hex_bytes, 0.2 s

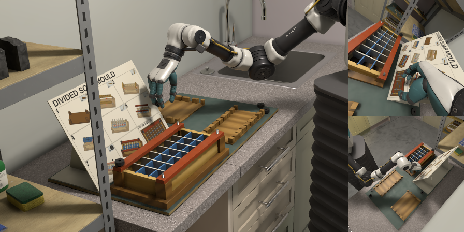R -64 659 1682, 0 100 -1, -69 0 -73, 37, tips 15 21 124, 24 73 126, 6 73 125, -10 40 66, -22 39 59. Base. Camera 815, -2 39 92, 100 6 0

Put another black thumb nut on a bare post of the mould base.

8047F47FA7FA7FB8029BA8008008008008008008008008008008008008008008006E87B579A
